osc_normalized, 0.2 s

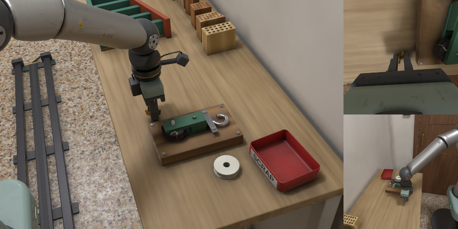R 485 214 862, 0 0 -100, 0 -100 0, 15. Camera 360 -542 1552, 16 72 -68, 95 -29 -8

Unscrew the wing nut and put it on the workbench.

[0.000, 0.000, -0.028, 0.000, 0.000, 0.000, 1.00]
